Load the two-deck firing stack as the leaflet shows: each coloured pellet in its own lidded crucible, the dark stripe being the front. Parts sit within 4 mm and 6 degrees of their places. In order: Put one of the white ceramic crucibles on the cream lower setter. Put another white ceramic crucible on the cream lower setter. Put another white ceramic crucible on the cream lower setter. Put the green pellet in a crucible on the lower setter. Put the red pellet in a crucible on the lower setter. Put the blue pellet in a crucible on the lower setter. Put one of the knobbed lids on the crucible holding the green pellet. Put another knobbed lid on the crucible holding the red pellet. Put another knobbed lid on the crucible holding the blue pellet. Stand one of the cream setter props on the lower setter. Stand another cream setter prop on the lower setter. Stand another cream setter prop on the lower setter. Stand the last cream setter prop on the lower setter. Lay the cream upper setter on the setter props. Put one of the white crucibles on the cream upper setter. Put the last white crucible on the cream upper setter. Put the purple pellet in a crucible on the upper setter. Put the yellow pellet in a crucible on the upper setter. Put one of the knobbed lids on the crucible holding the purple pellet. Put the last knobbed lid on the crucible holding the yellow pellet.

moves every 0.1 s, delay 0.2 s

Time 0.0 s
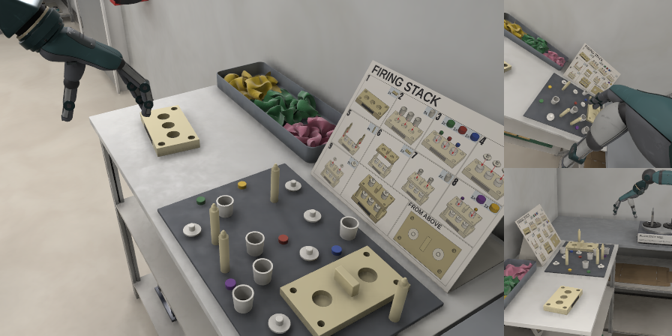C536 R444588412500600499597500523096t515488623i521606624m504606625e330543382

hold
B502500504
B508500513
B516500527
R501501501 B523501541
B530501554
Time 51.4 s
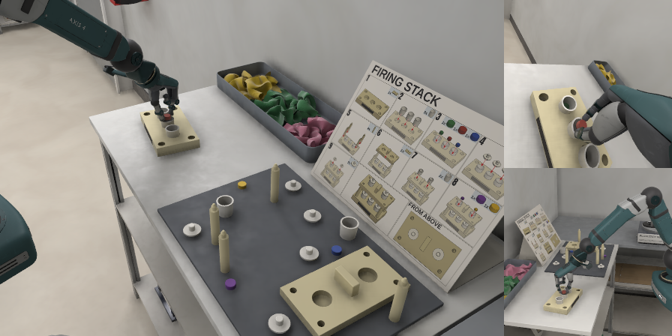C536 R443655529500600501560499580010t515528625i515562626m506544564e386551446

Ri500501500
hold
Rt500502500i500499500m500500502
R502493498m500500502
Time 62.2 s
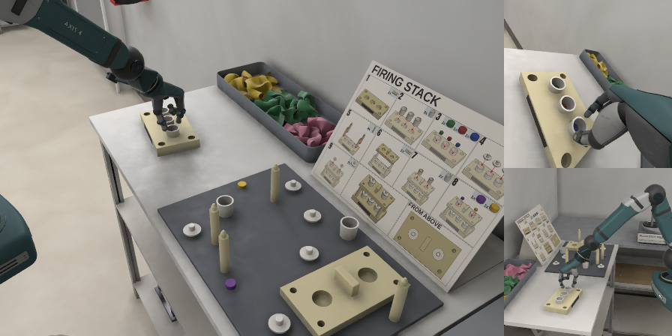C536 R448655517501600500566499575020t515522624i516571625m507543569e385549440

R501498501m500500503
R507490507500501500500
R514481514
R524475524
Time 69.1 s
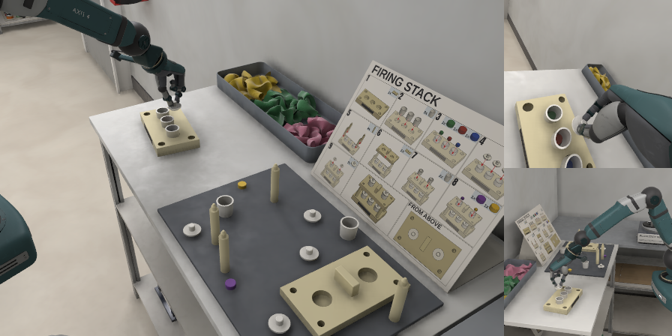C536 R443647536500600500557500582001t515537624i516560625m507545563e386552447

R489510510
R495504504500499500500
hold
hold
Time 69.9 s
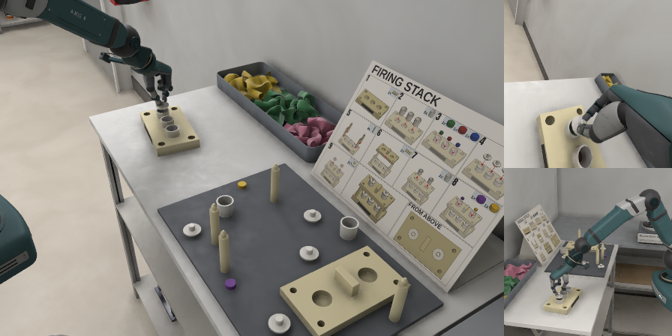C536 R437652541500600500553500585001t515537624i516560625m507545563e386553450

hold
R500502500
hold
hold
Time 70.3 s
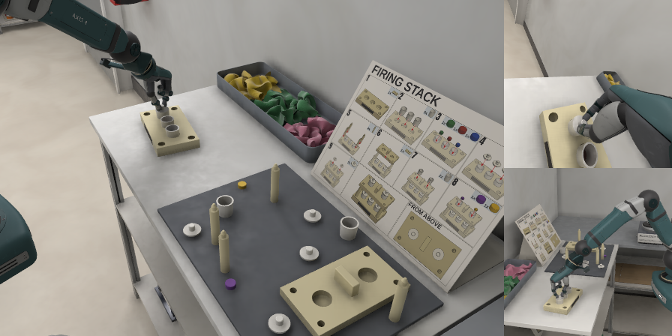C536 R437655540500600500553500585001t515537624i516560625m507545563e386554451

Rt501504499i501496499
R500501500t500502500i500499500
Rt500499500i500501500
R500499499t500497500i500503500
R502489497500501500500t500495500i500505500
R507477493500502500500t500489500i499509500m500499505
R518474482500505500500t500491500i499507500m500499506
R529479470500508500500i499503500m499500507
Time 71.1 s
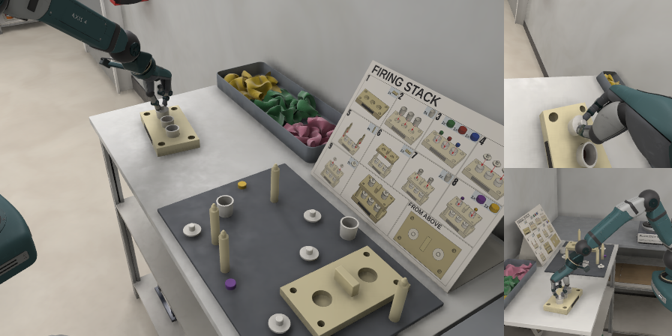C536 R438652540500600500553500585006t515533624i516564625m507545563e385552449

R535486462500510500500m499500506
R537491460500511500500m500500502
R539493459500511500500m500500502
R540494458500511500500m500500502
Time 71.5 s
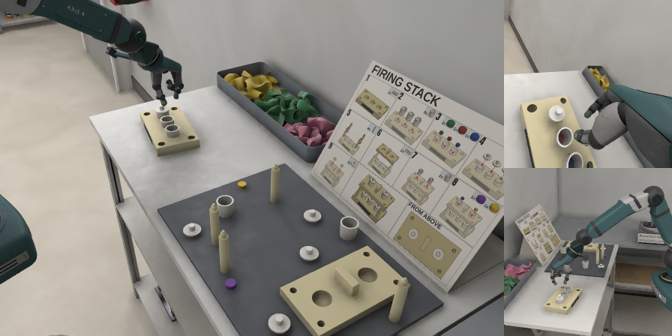C536 R449644527500600500563500578016t515525624i515569625m506544571e385549441

R540493458500511500500i500500501
R540493458500511500500m500500502
R540494457499511500500m500500502
R540494457499511500500
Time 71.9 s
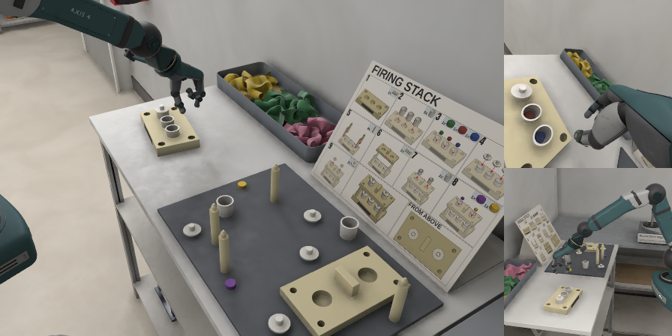C536 R463642513500600500573500568016t515525624i515569625m506543572e387549437

R540493457500511500500
R539493457500511500500
R539494457500511500500
R540494457500511499500
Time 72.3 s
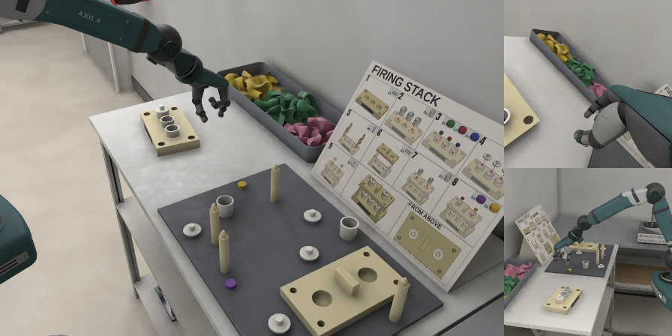C536 R478639497500600500583500555016t515525624i515570626m506543574e390549433

R540493457500510499500
R539493457500510500500
R539493457500510500500
R539494457500510500500
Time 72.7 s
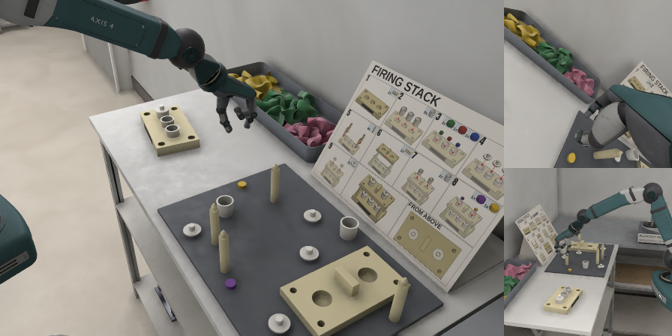C536 R494636480500600500591500541016t515525624i515570626m506543574e395550430

R538495457500509499500
R538497457500509499500
R538502458500508500500
R538509459500508500500
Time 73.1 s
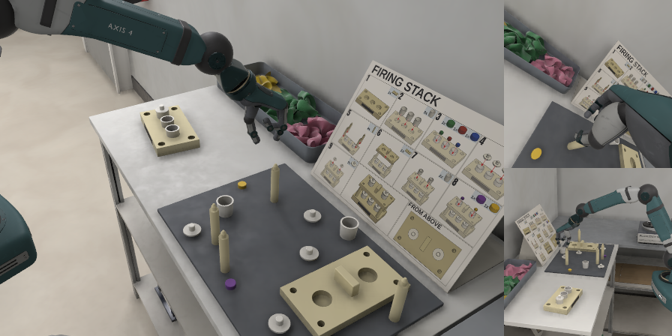C536 R510634463500600500596500528016t515525624i515570626m506543574e403553427

R535520462500507499500
R530530466500506499500
R522540474500504499500
R515546482500503499500
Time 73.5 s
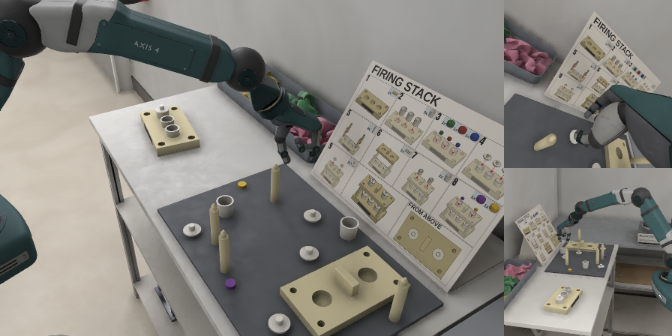C536 R527639445500600500599500515016t515525624i515570626m506543574e417562423

R508541490
R503530495
R500516498
R500506499500500500500
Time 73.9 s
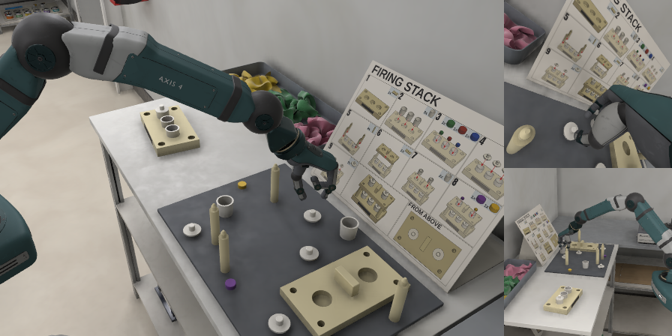C536 R532654439500600500599500511016t515525624i515570626m506543574e423567422

R500500500
hold
hold
hold
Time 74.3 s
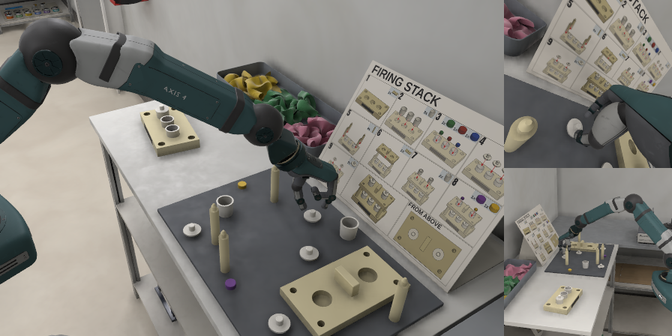C536 R532658439500600500599500511016t515525624i515570626m506543574e425568422

R500504500t500503501i500493500
R500509501
R500511501t500504500i500492499
R500508500t500505500i501492500
R500505500t500505500i501493500
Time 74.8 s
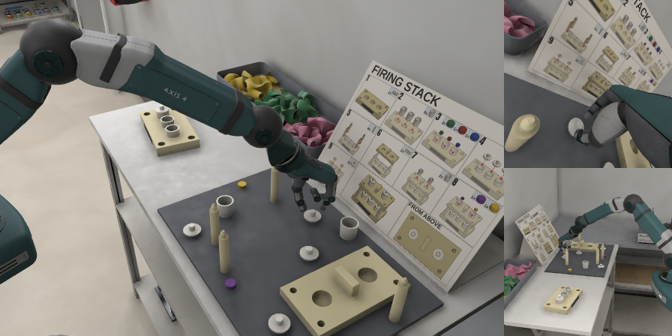C536 R532660439500600500599500511013t515526625i515565626m506543574e425569423

R500502500t500504500i501494500
Rt500505500i501492499
Rt500501499i500497499
Rt500505499i501494498m500500499
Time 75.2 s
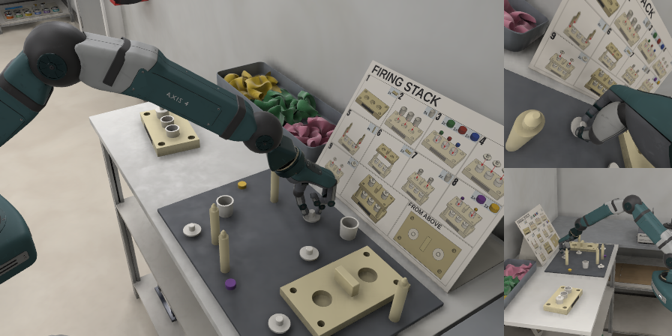C536 R532662439500600500599500511004t515531625i516557626m506543574e426570423

R500498500t501509497i502491496m500500497
R500487500i501492497
R499473501t501510497i501492497m500500497
R495459505500499500500t501509498m500500497
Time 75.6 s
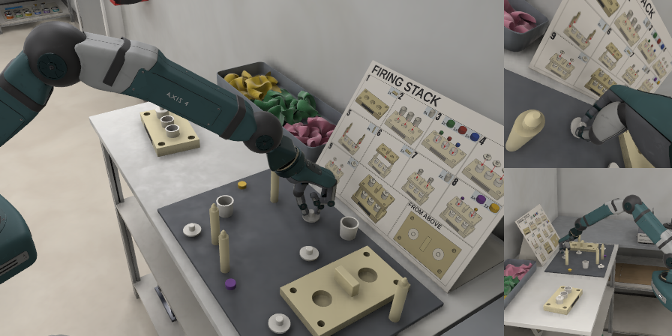C536 R532662439500600500599500511003t515532625i516555626m506543573e426570423

R490451510500498500500t501508498m500500497
R483452517500497500500m500500497
R476457524500495500500
R470467531500494500500m500500497
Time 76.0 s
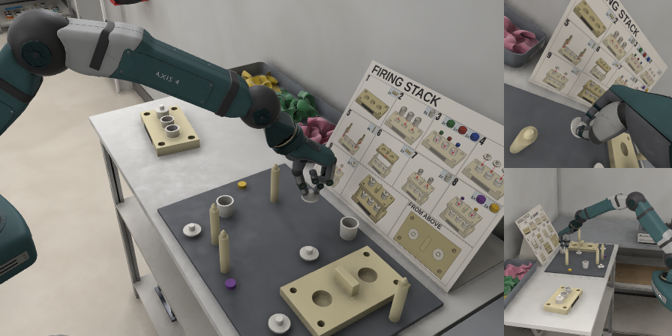C536 R530647441500600500599500513002t515532624i516555625m506544570e420564423

R465478535500493501500
R462488539500492501500
R461494541500491501500m500500497
R461500541500491500500
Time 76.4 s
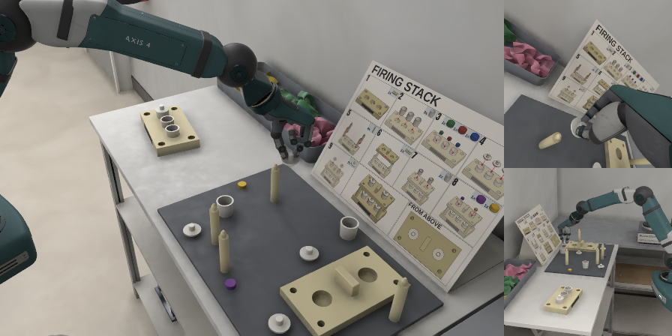C536 R519633452501600500598499521002t515532624i516555625m506544567e408556425

R461505541500490500500
R460508541500490501500m500501498
R460508542500490501500
R461508542500490501500
